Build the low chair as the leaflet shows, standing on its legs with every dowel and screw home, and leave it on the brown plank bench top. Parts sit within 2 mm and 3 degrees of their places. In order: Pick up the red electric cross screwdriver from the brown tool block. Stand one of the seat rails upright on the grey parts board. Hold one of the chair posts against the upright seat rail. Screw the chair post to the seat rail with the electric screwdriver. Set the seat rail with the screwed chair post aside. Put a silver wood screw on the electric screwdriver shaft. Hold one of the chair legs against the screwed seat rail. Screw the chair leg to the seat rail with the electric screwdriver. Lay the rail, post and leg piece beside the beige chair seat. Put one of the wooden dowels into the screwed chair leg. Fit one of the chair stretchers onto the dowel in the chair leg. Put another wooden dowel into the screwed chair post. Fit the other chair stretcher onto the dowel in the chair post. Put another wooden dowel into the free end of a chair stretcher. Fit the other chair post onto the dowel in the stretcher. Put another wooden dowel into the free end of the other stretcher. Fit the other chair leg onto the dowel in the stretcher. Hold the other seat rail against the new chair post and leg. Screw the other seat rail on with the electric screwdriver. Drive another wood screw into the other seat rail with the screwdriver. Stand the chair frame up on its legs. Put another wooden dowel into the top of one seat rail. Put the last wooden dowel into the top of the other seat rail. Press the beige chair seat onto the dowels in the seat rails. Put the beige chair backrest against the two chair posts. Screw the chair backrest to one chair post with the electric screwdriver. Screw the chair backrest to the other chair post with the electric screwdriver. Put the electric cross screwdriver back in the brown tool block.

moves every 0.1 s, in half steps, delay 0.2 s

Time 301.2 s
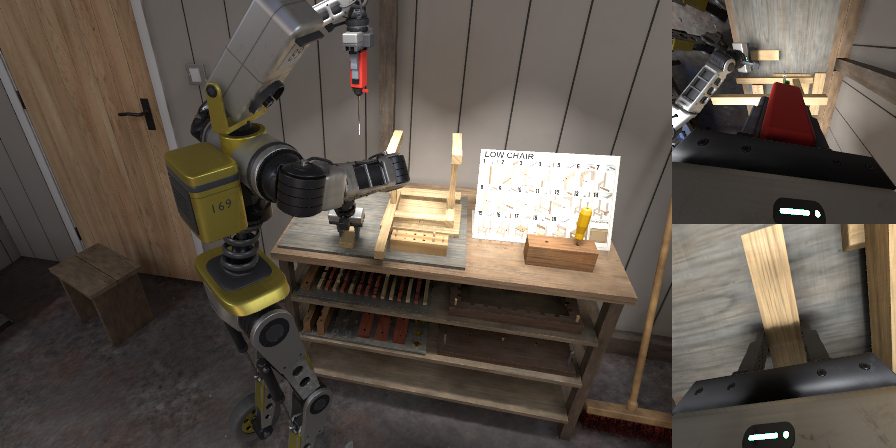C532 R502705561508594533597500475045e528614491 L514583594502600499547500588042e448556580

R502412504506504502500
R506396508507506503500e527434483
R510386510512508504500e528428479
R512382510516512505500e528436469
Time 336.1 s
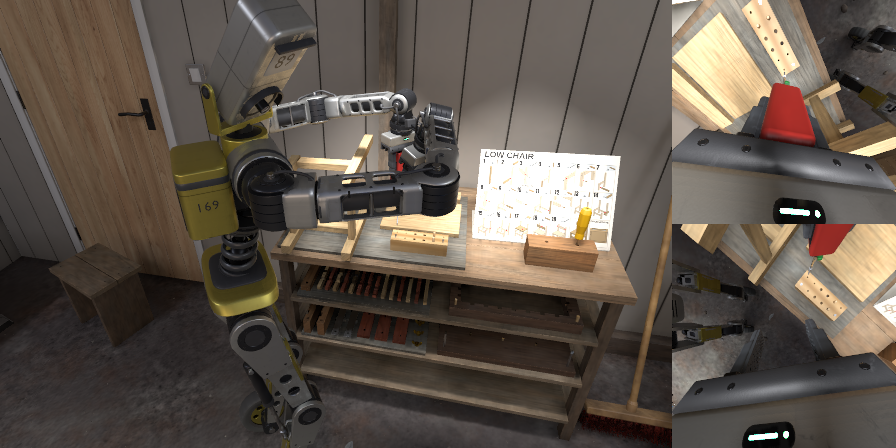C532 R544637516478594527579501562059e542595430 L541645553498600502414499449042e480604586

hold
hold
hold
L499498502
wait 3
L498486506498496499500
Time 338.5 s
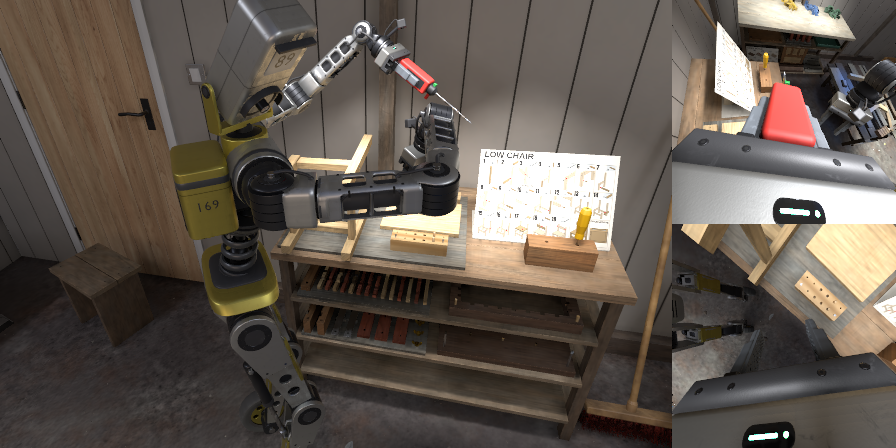C532 R544637516478594527579501562059e542595430 L551582570574542447442498418042e458602600

L416556517484522472500
L416566514486522479500
L417570513490524484500
L419574511490522487500
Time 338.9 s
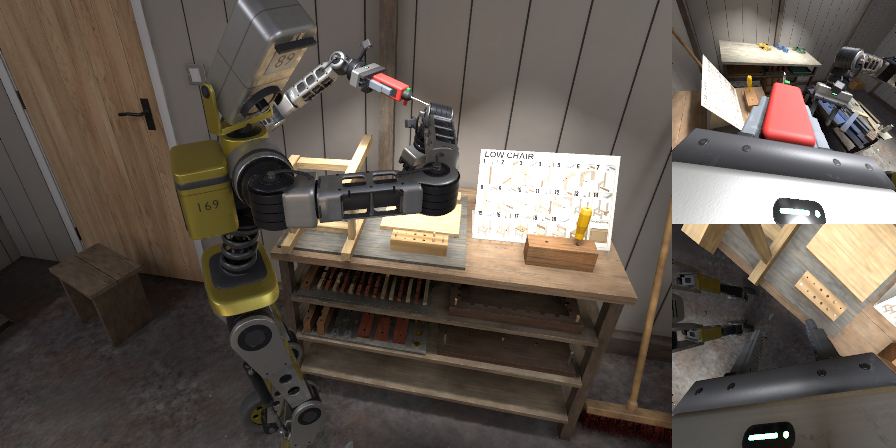C532 R544637516478594527579501562059e542595430 L535593574571521433431501427042e434617604

L420576510489522491500
L420576510488522493500
L420576512489520494500e445534479
L422572514491518495500
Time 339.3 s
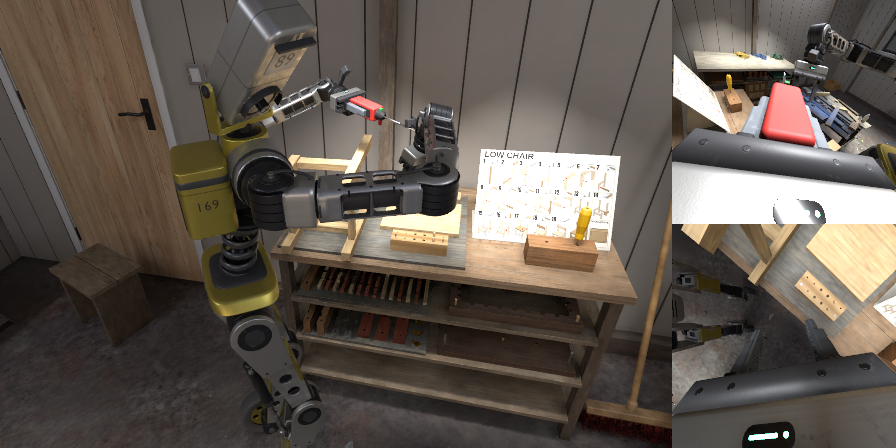C532 R544637516478594527579501562059e542595430 L518609577561510422421502439042e417622601

L426564515491516495500
L440544513493512499500
L460524511494506501500
L479510506
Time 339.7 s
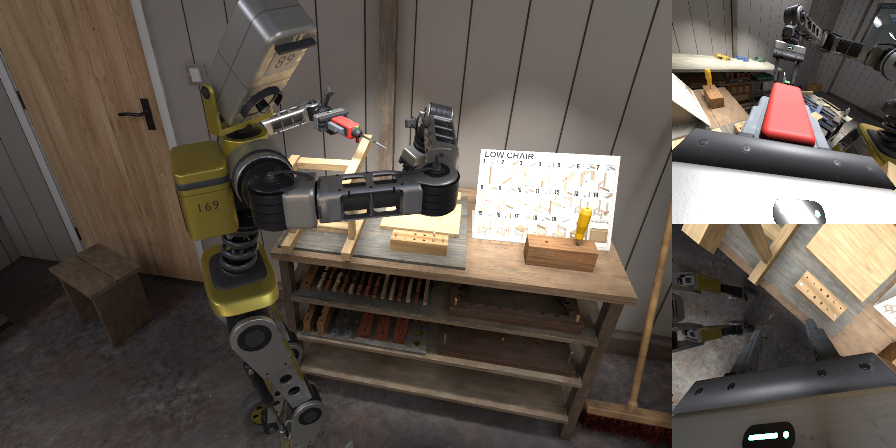C532 R544637516478594527579501562059e542595430 L502622581553503415415500447042e408628597

hold
L498500499500502500500
hold
B500500501
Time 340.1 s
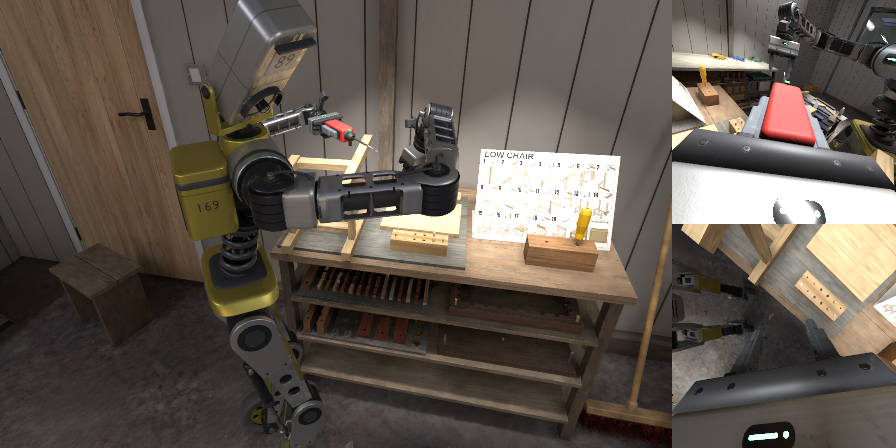C532 R544637516478594527579501562059e542595430 L500623581552503415415500448042e407629596

B500500506
B500500515
B500500526
R499500502 L499500502 B500500537
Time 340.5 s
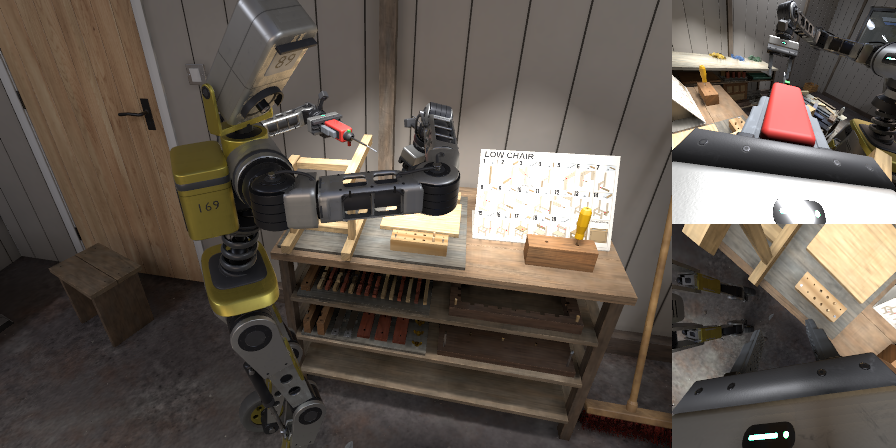C532 R542637519477594527577501564059e543595433 L497623583554503416416500445042e405629596

B500500546
R499500502 L497498500 B500500554
L497498500 B500500562
B500500568
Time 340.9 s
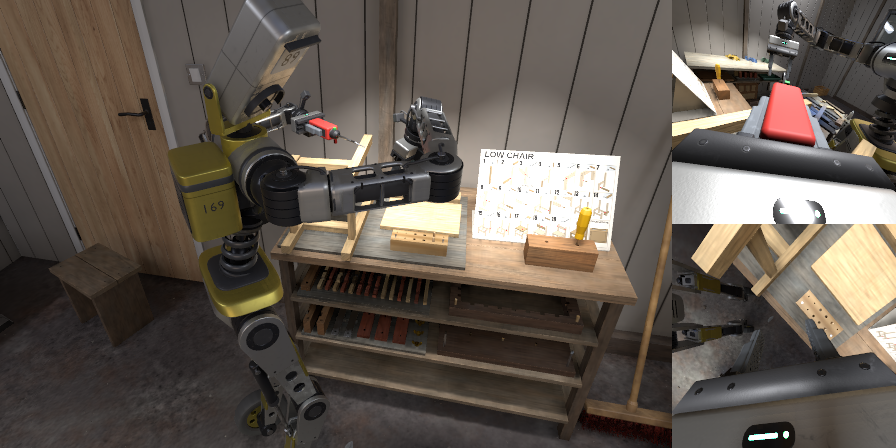C532 R536637532474594523568501573059e547595448 L482623590565503424424500435042e388629590

B500500573
B500500576
B500500577
B500500576
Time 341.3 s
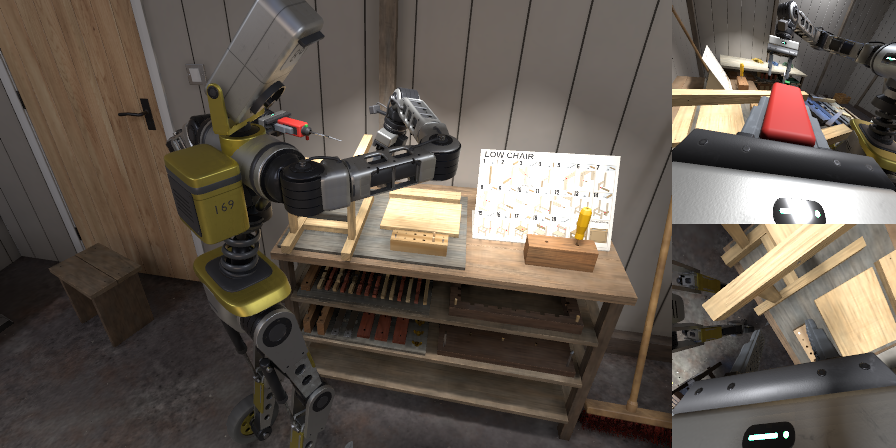C532 R521637553469594517550501586059e551595473 L456623598580503440440500420042e364629577

B500500575
B500500572
B500500568
B500500562
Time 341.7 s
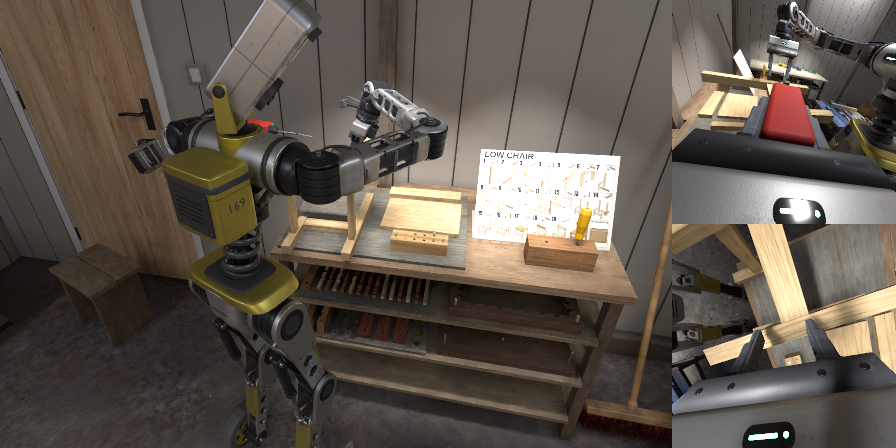C532 R501637570466594509529501596059e548595500 L427623599592503460460500408042e343629557

B500500554
B500500545
B500500536
B500500526
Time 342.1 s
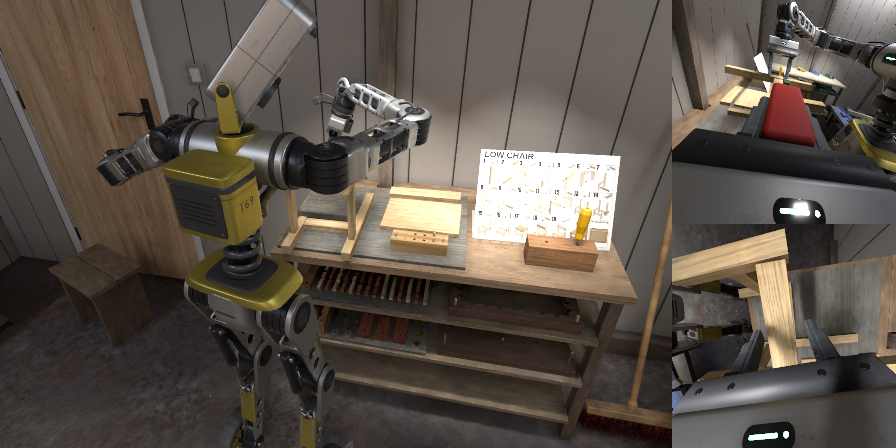C532 R484637580465594504512501599059e543595518 L406623595597503476476500403042e330629540

L503498500 B500500515
R501500498
L503498500
R503500500
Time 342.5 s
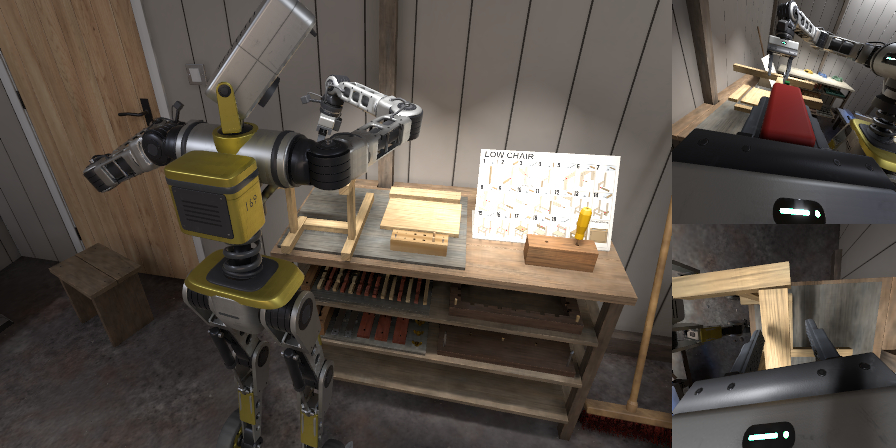C532 R478637582465594502507501600059e540595524 L400623594598503481481500402042e327629535

hold
hold
R512502494500502503500 L502512501
R526504487501504506500 L503528503
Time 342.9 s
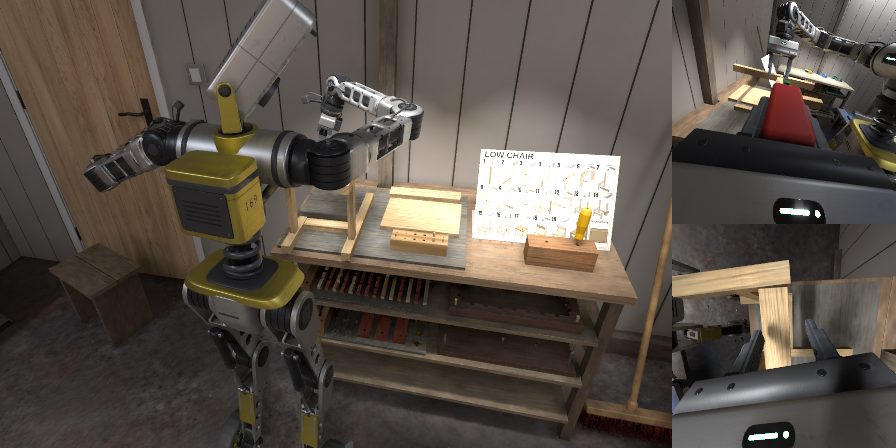C532 R479637582465594502507500600059e540595524 L400623594598503481481500402042e327629535

R542504480503510518500 L506550502
R554504475506518533500 L506570502500502500500
R561504470507520539500 L506582499
R560504471507520536500 L506578499
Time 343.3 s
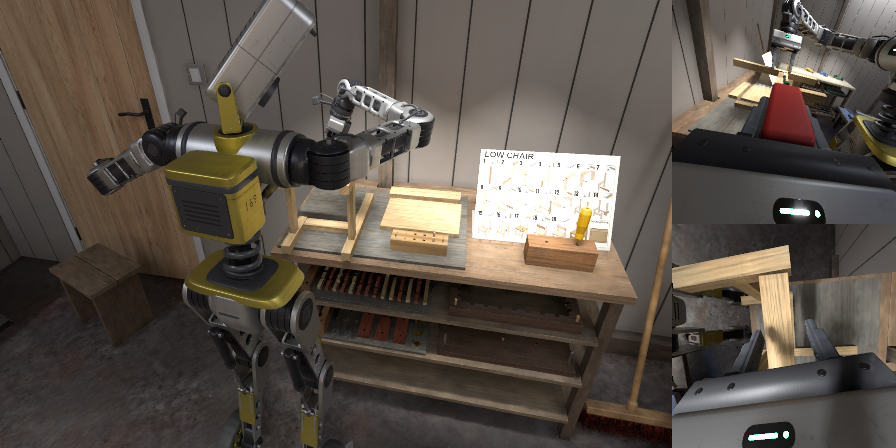C532 R487638578453588508515499599059e551601513 L401634594598503480480500402042e330633535

R546504478504514524500 L504558498
R530504486501506511500 L503536500
R513502493 L500518500
hold
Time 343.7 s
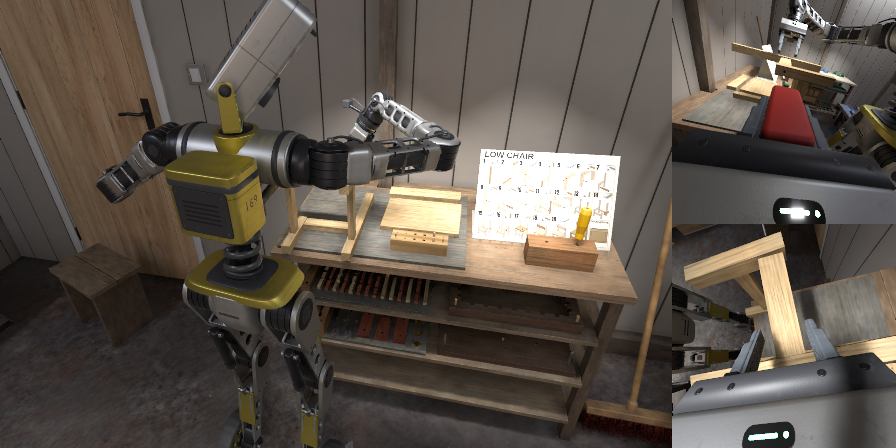C532 R497639573438577517526500597059e559607498 L402647594598503480480500402042e333639535

hold
R500500500
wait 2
R492508504499498502500
R484518507496496502500
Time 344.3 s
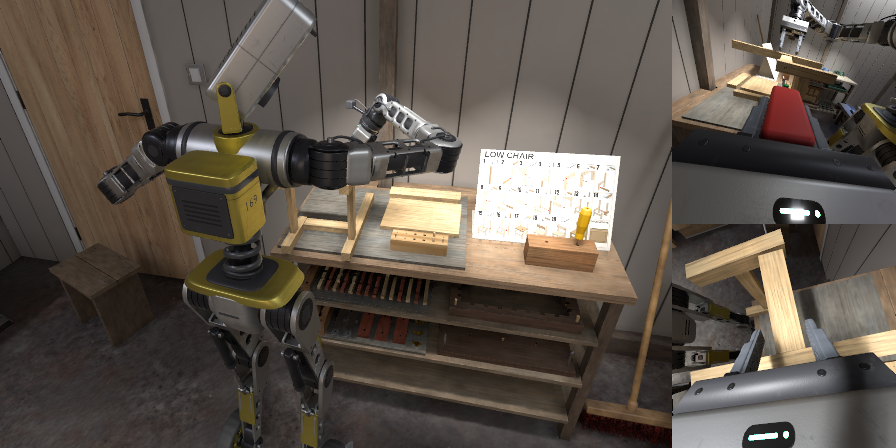C532 R498639573438577516526500597059e559607498 L402648594598503480480500402042e334639535

R477528507496496502500
R474530507497496500500
R478526505
R482520503
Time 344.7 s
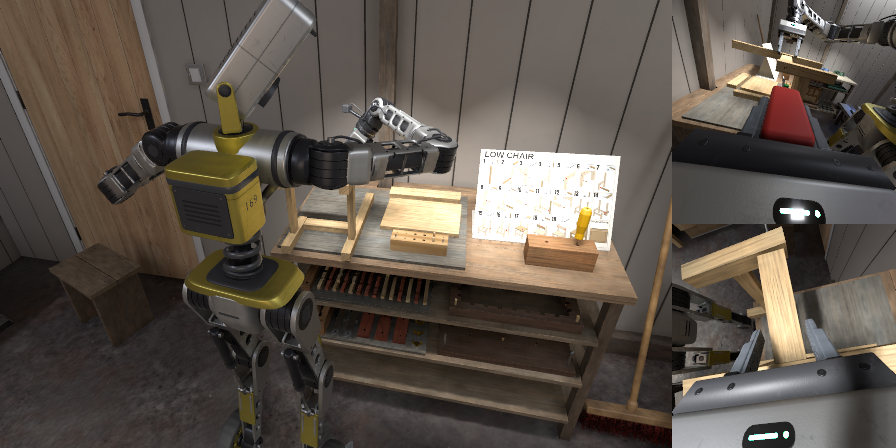C532 R493644575437576512523503597059e557609502 L402648594598503480480500402042e334639535

hold
hold
R500500500
R500500500500500500460
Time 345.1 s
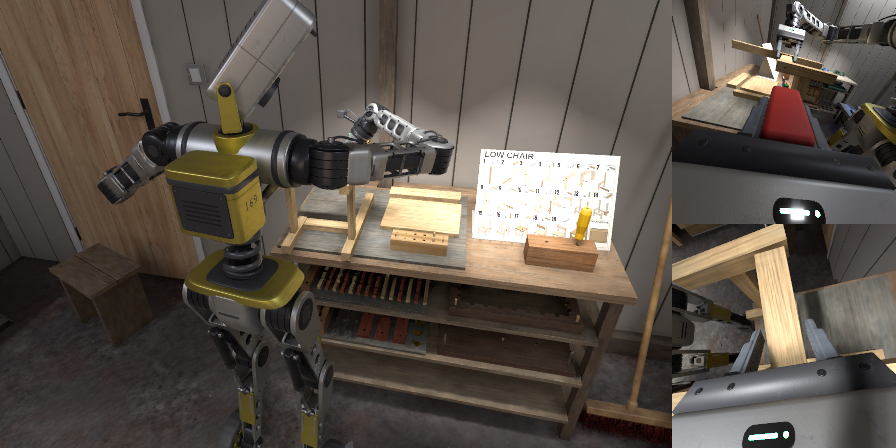C532 R491647575437577512522503597059e556610503 L402648594598503480480500402042e334639535

R500500500500500500460
R500500500500500500460
R500500500500500500490
R500500500500500500490
R500500500500500500490
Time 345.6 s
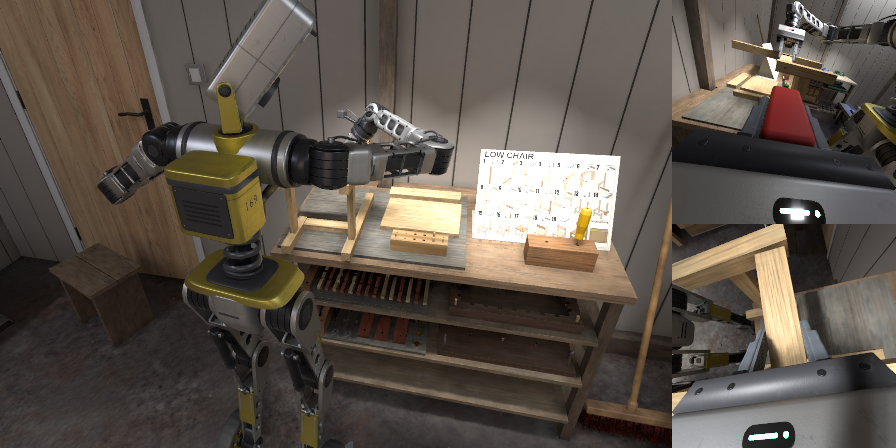C532 R491647575437577512522503597045e556610503 L402648594598503480480500402042e334639535

hold
hold
hold
hold
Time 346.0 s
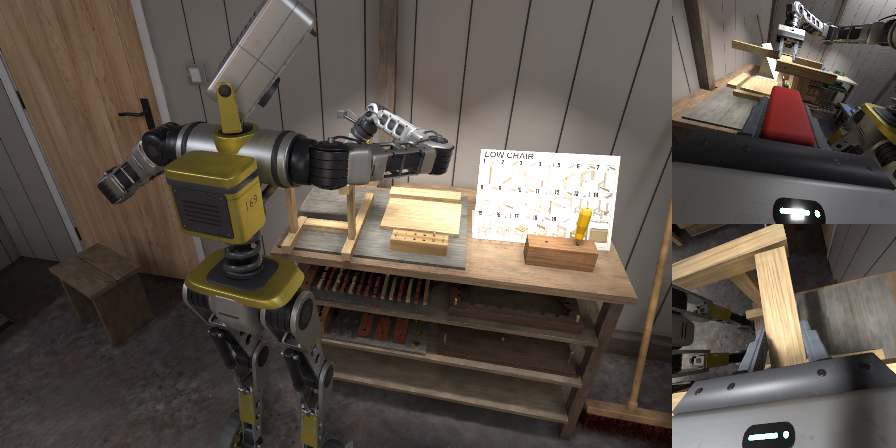C532 R491647575437577512522503597045e556610503 L402648594598503480480500402042e334639535

R500502500500502500500
R502504501
R503504503500504500500
R504502501500506500500
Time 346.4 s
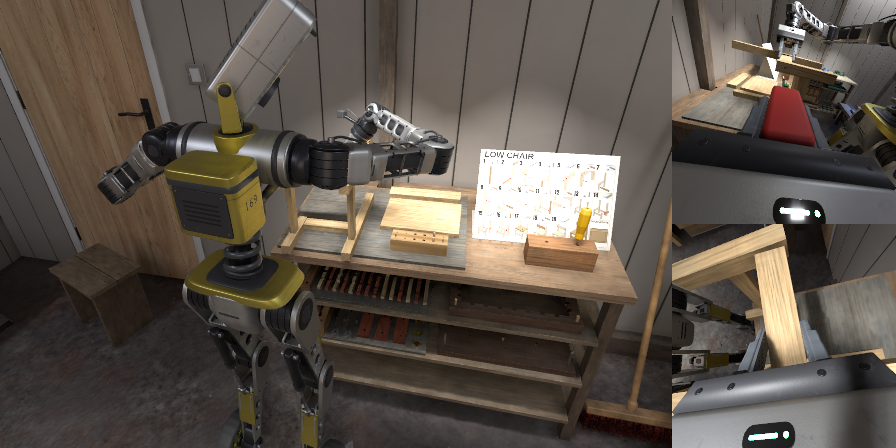C532 R491647575437577512523503597045e556610503 L402648594598503480480500402042e334639535

hold
R500500500
R500500500500500500500
hold
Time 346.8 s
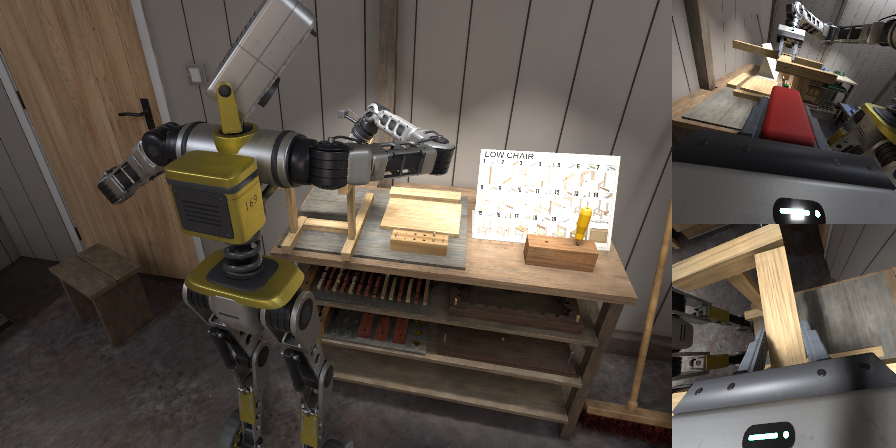C532 R491647575437577514525503597045e556610503 L402648594598503480480500402042e334639535

R500500500
hold
hold
L507496501499502494500
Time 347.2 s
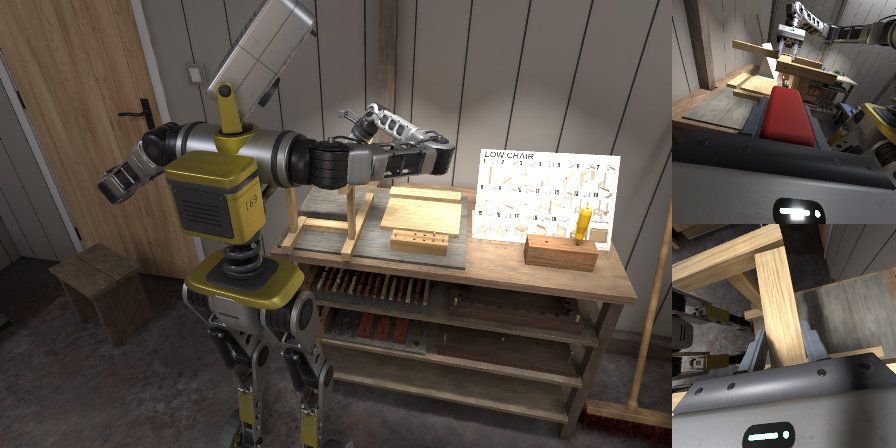C532 R491647575437577514525503597045e556610503 L402648594598503480480500402042e334639535

L514492501499504492500
L517492501499504492500
L514492501498502493500
L508496499
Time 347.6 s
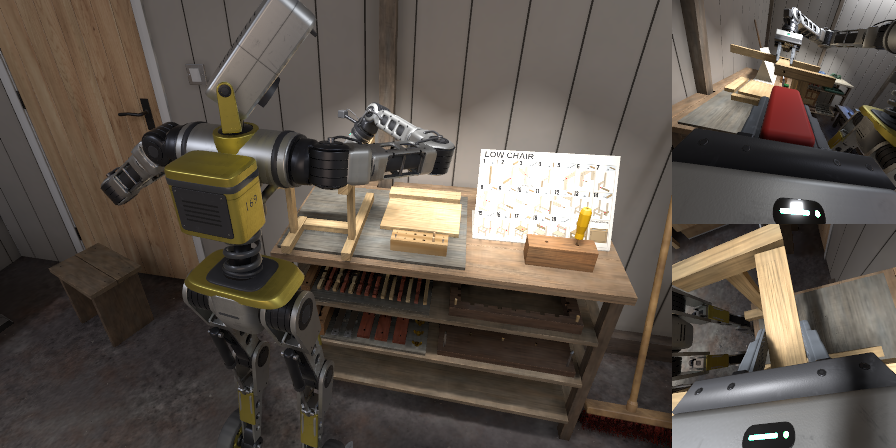C532 R491647575437577514525503597045e556610503 L405647594597498478478500402042e336641536

L503498500500500497500
hold
hold
hold
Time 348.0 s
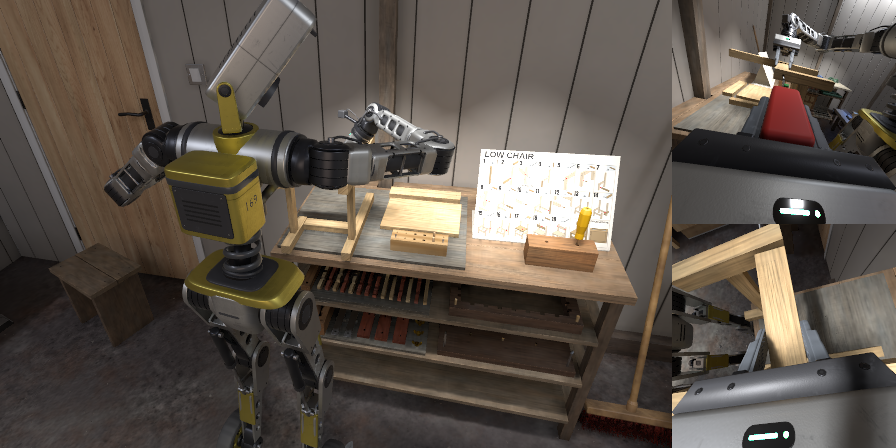C532 R491647575437577514525503597045e556610503 L405647594597496478478500403042e337642536

L504498498
L510496498502500501500
L513498497
L513498497
L514498496
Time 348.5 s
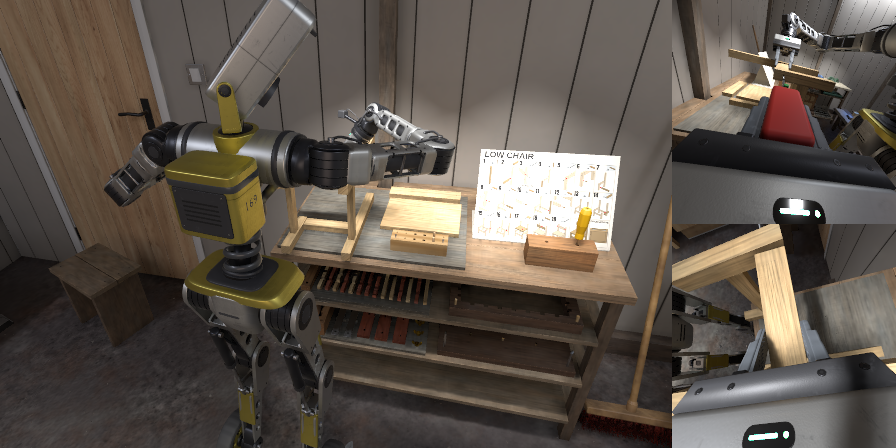C532 R491647575437577514525503597045e556610503 L407646594597497478478501403042e337642536

L514498496
L514500496
L517500495
L518500497
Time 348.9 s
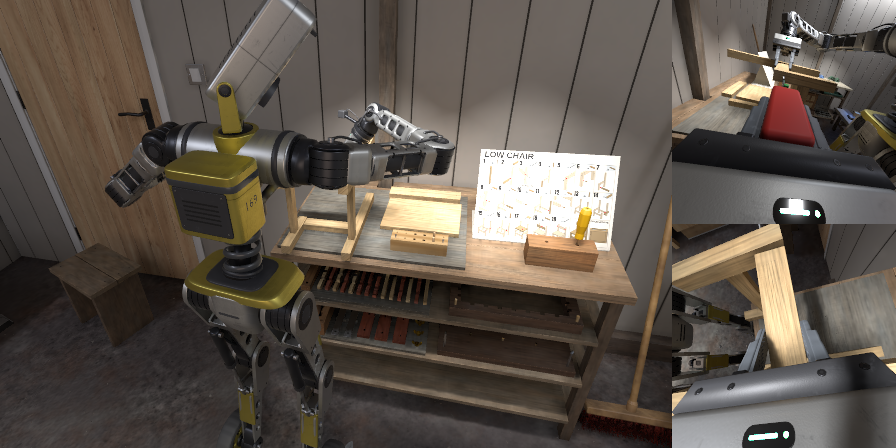C532 R491647575437577514525503597045e556610503 L410646593597497478478501403042e337643536

L518498497
L517498495
L514498496
L513500497
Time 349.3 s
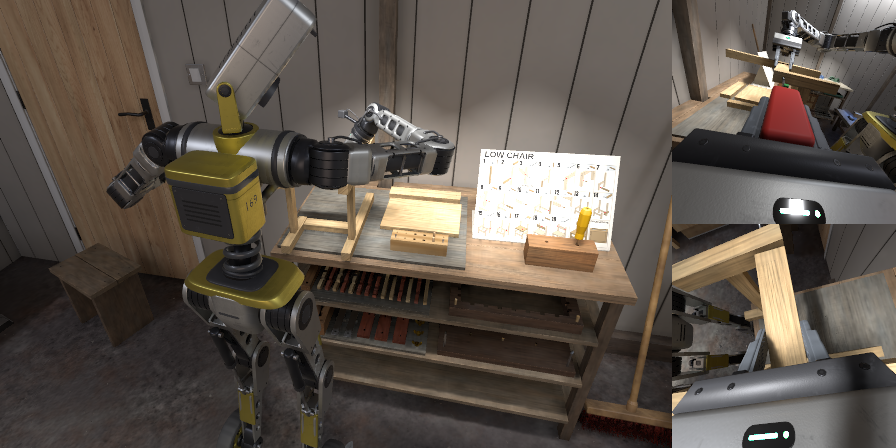C532 R491647575437577514525503597045e556610503 L414646592597497478478501403042e338644536

L513500497
R494500501 L513498497
R492500501 L510498498
L506498499
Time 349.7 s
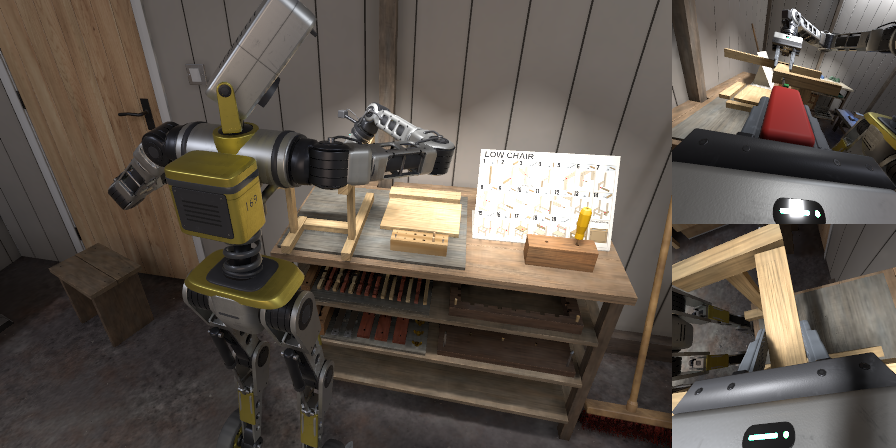C532 R491647575438577514525503597045e556610503 L417647592597497478478501403042e339645536

hold
hold
L505498497
L508498496
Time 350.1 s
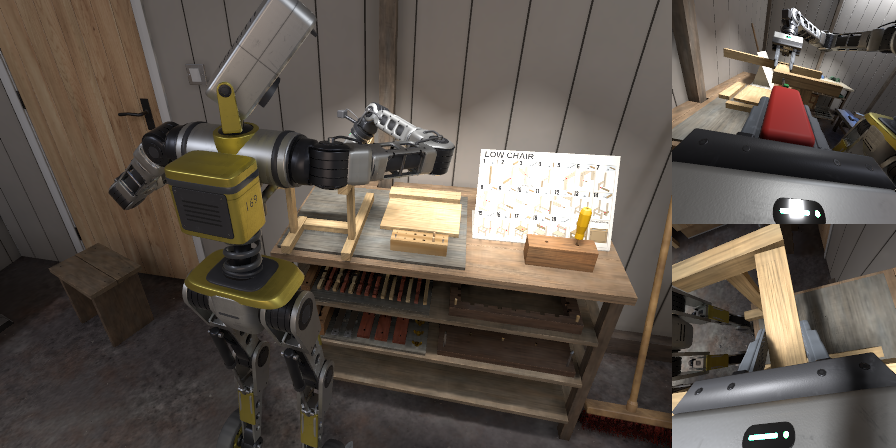C532 R491647575438577514525503597045e556610503 L417646592597497478478501403042e339645536

hold
hold
hold
hold
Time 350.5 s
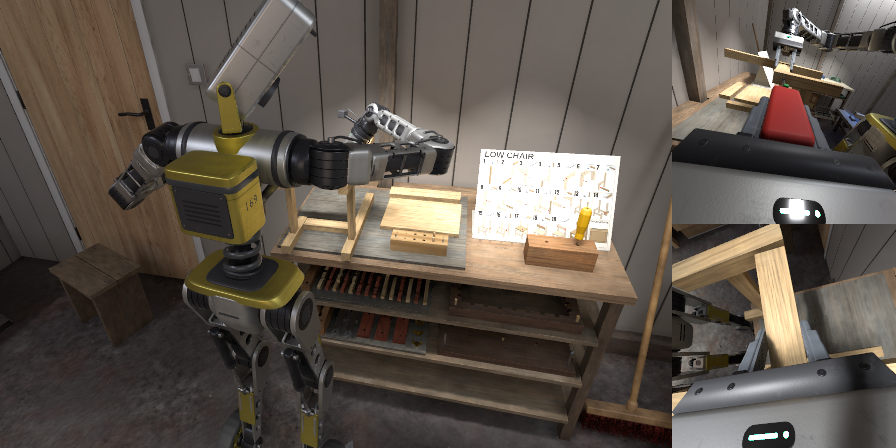C532 R491647575438577514525503597045e556610503 L418646592598497478478500402042e339645536

R489500501 L511498496
R486500501 L515498494
R482500503 L519498492
R479500504 L520498491
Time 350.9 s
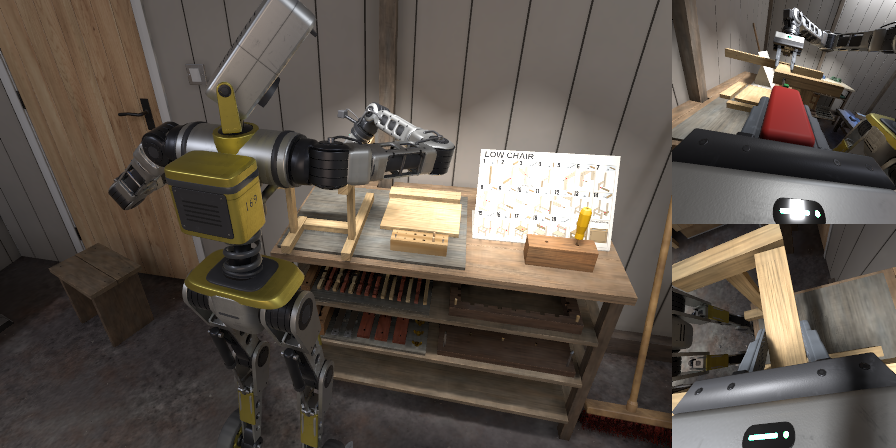C532 R491647575438577514525503597045e556610503 L418646592598497478478500402042e339645536

R476500504 L522498492
L523500491
L524498489
L524498489
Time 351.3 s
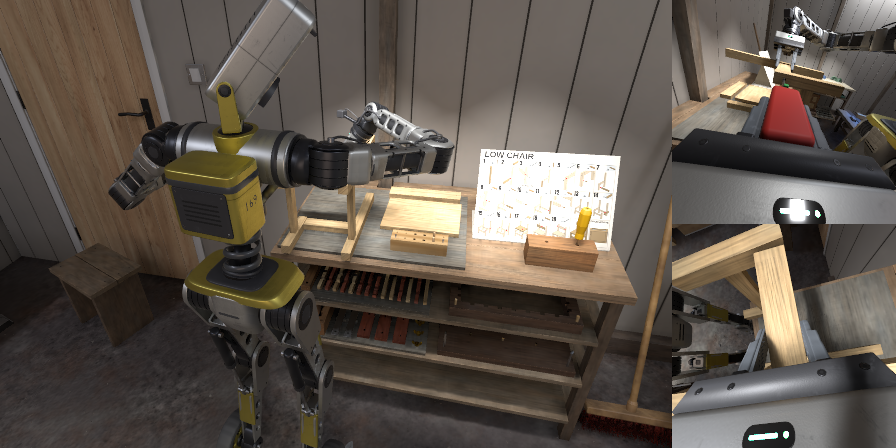C532 R491647576439578514526503597045e556610503 L418646592598498479479500402042e339645536

hold
hold
L523498491
L523498491
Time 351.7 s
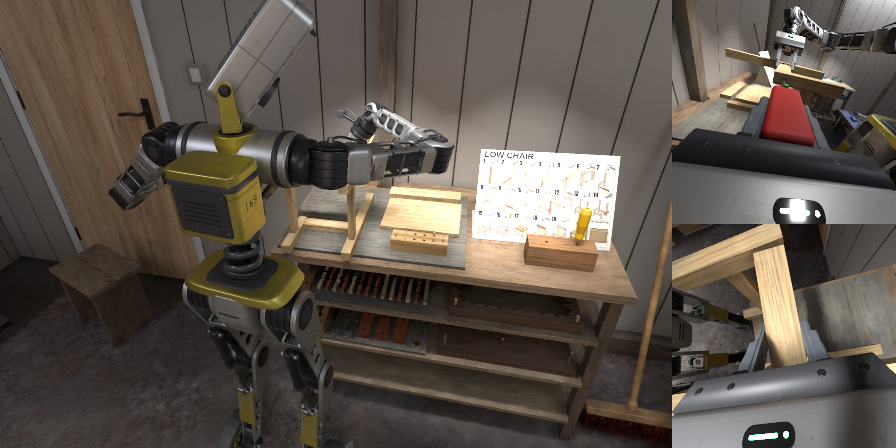C532 R491647576439578514526503597045e556610503 L419646592598497479479500402042e339645536

L523498491
L523498491
L523498491
hold
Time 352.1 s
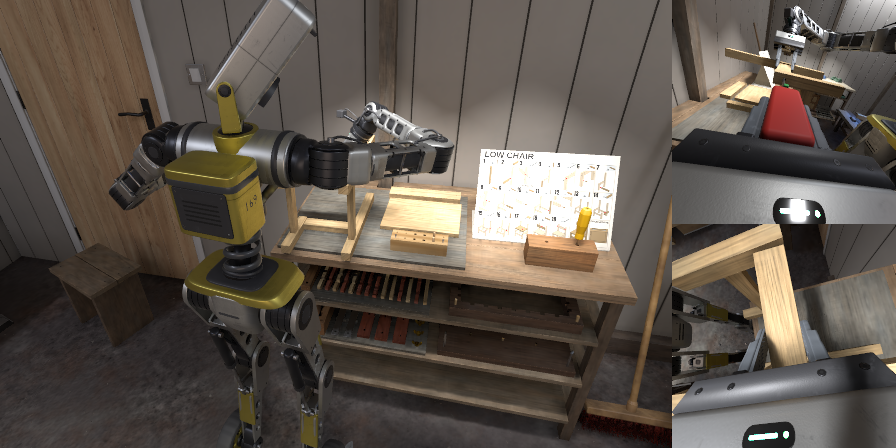C532 R491647576439578514526503597045e556610503 L419646592598498479479500402042e339645536

L522498489
L523498491
hold
L522498489
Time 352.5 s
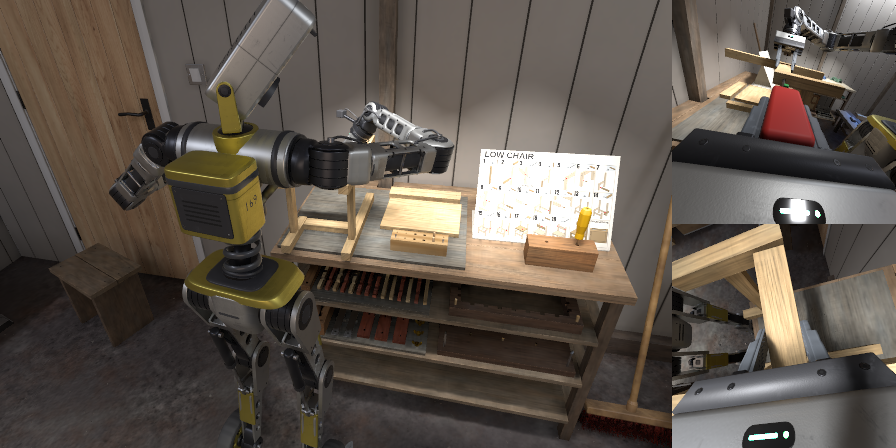C532 R491647576439578514526503597045e556610503 L420646592598497479479500402042e340645536

L522498489
L522498489501502498500
R476500504 L523498491
hold
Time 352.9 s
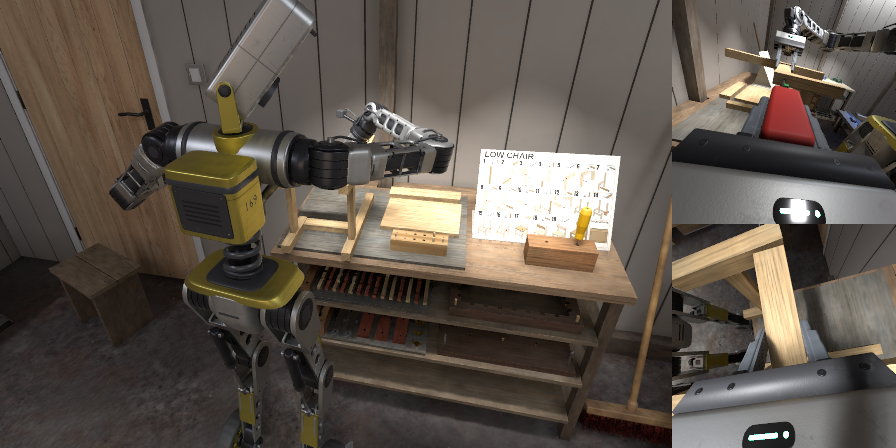C532 R491647576440578514526503597045e556610503 L420646592598498479479499402042e339645536

hold
hold
R477500502 L523498491
hold
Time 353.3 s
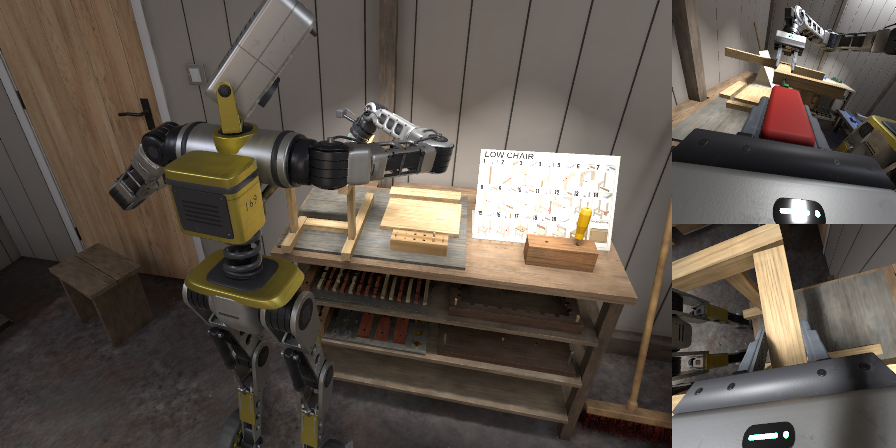C532 R491647576440579514526503597045e556610503 L420646592598498479479499402042e340645536

hold
L522498489
hold
R477500502 L523498491
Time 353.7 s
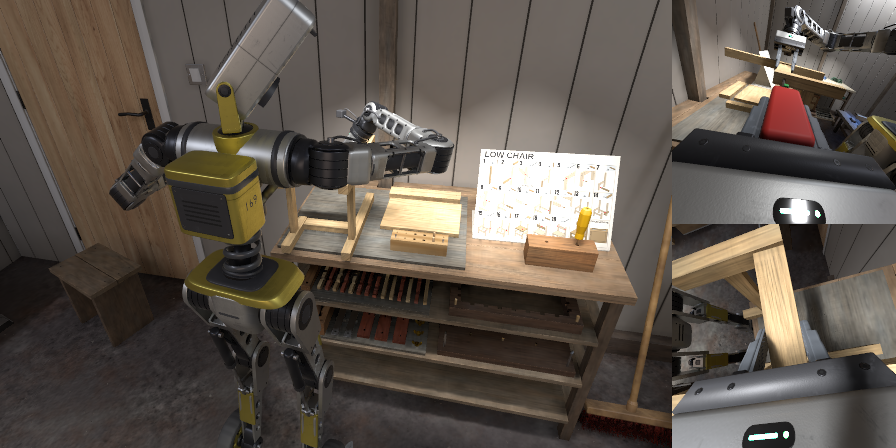C532 R491647576440578514526503597045e556610503 L421646591598498479479499402042e340645536

hold
hold
hold
L522498489
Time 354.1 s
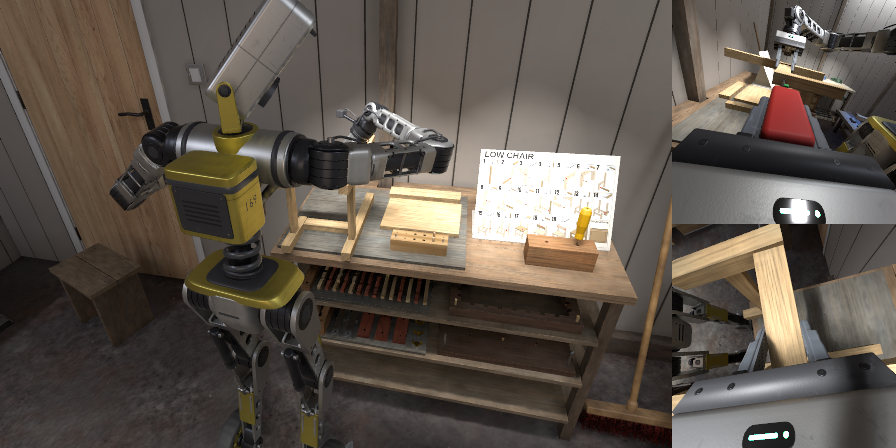C532 R491647576440578514526503597045e556610503 L421646591598497479479499402042e340645536

hold
L523498491
hold
hold
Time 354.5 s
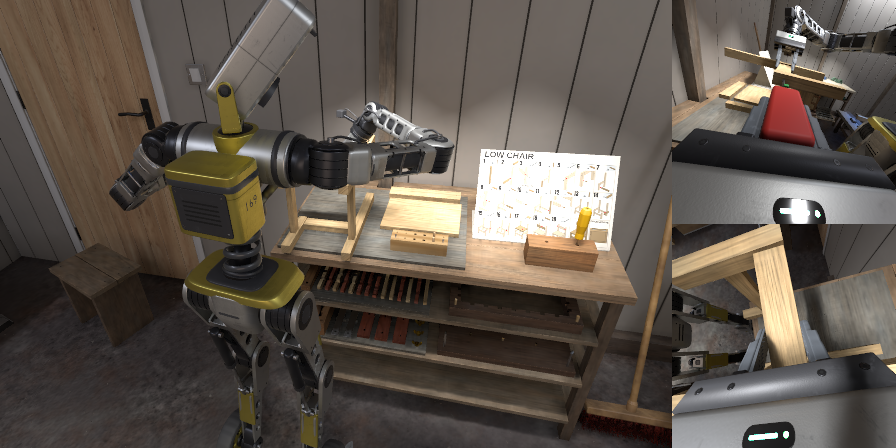C532 R491647576440578514526503597045e556610503 L421646591598498479479499402042e340645536

L523498491
R475500503 L524498489
R473500504 L527498489
R472500503
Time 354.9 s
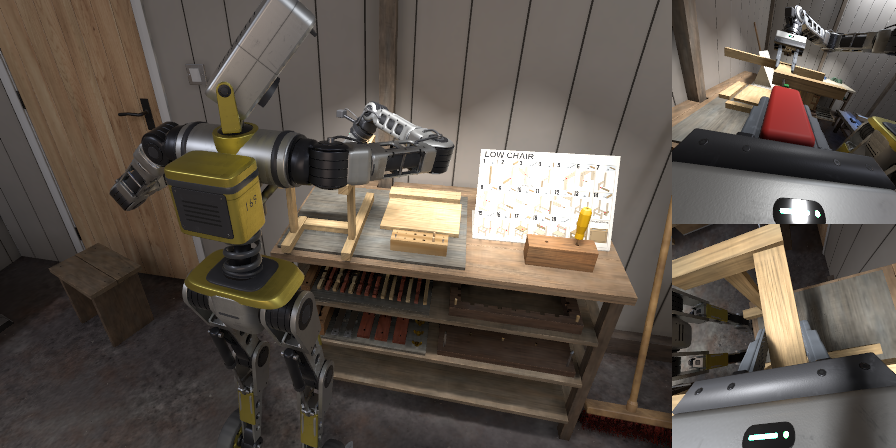C532 R491647576440578514526503596045e556610503 L422646591598498479479499402042e340646536

hold
hold
hold
hold
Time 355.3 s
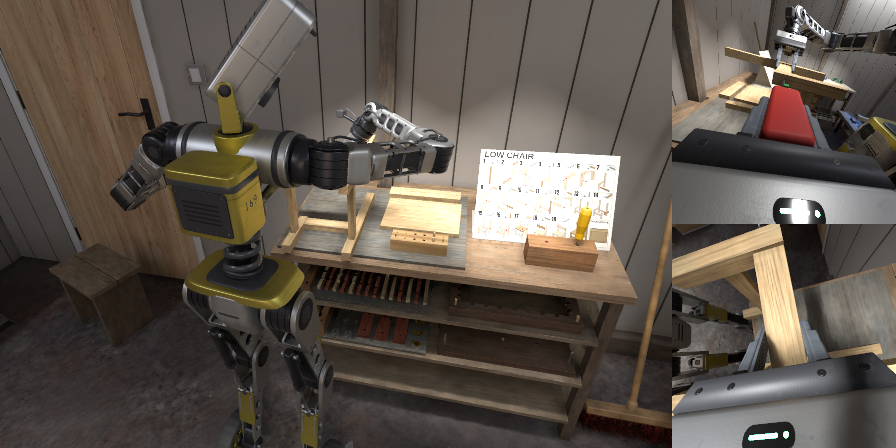C532 R491647576440579514526503596045e556610503 L422646591598498480480499402042e340646536

R472500503
hold
hold
L524498489
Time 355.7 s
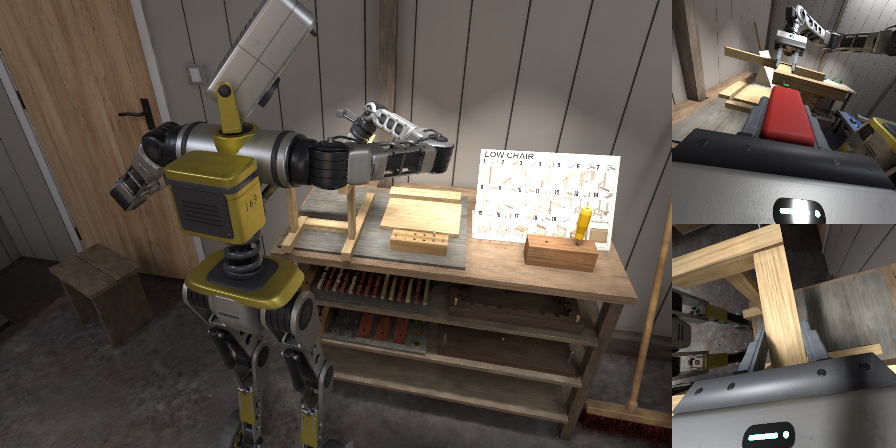C532 R491647576440579514526503596045e556610503 L422646591598498480480498402042e340646536

L527498489
hold
L527498489
hold
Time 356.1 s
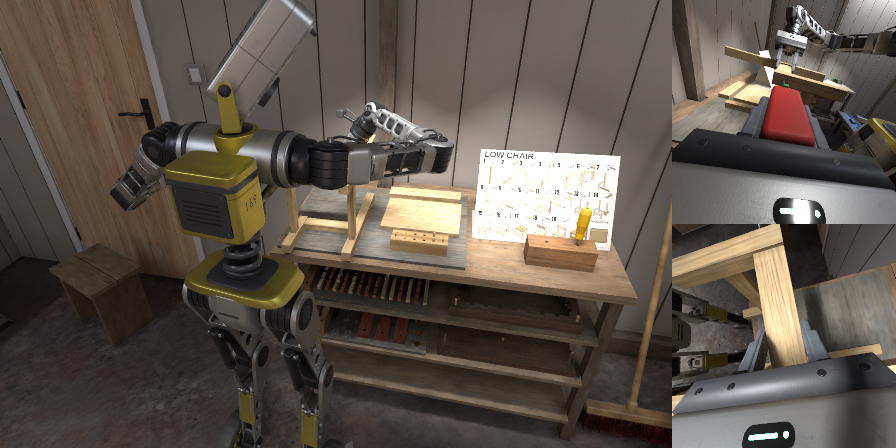C532 R492647576440579514526503596045e556610503 L422646591598498480480498402042e340646536

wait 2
R482500500 L517498488
R490500497 L509498489
R495500496 L503498493
R498500499 L501498496
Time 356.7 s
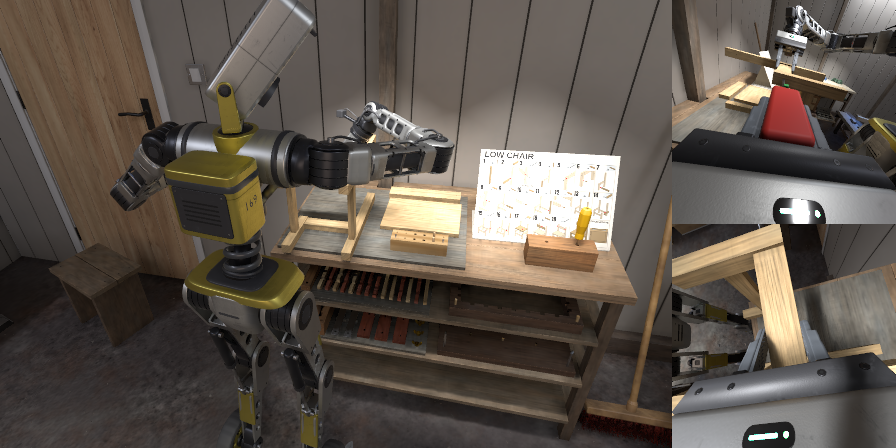C532 R492647576439578514526502597045e556610503 L422646591598497480479499402042e340646536

R498500499 L493498499
L483498502
L467498506
L454500509
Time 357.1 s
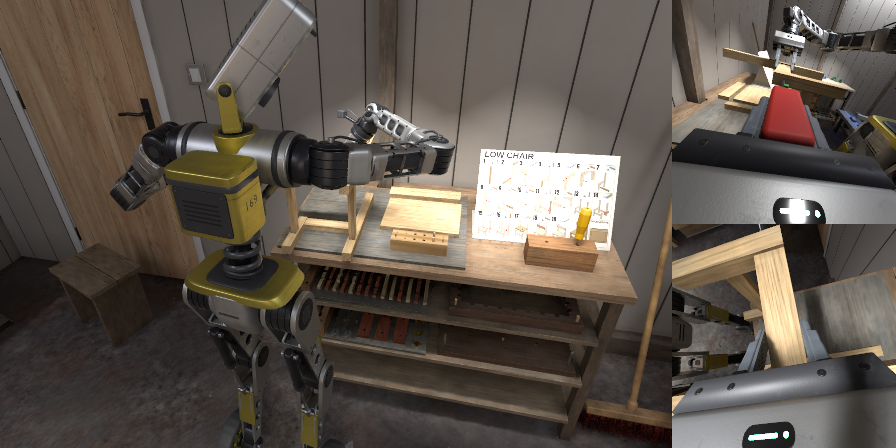C532 R491647575438577514525503597045e556610503 L421646591598497478478500402042e340645536

L447498511
L446498513
L456500510
L472498506
